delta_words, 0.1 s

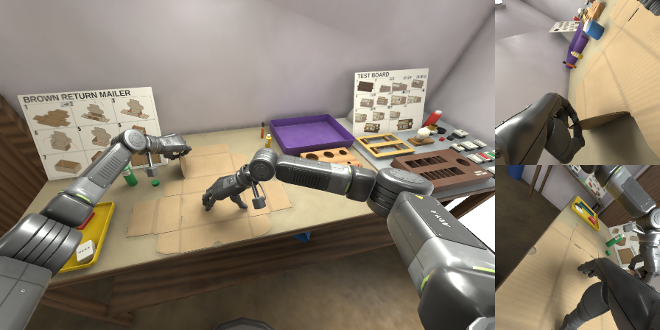R -64 528 356, -5 100 8, -100 -5 -5, 96, tips 15 -18 120, 21 106 124, 4 108 125, -13 107 122, -28 104 102. L -255 492 571, -7 88 47, -85 19 -48, 0, tips 17 -38 106, 19 -53 105, 6 -45 63, -10 -43 56, -22 -42 51. Base. Camera 540, 1 69 73, 100 -2 0

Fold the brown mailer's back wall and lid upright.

R right 4 down 14 near 1 tipnear 1 tipright 3 close 1t498502500i500500500m502488503r500500500 L right 6 up 35 near 12 tipaway 1 tipleft 1t503483489i502512493m500500500r500500500l501501500 B500500500
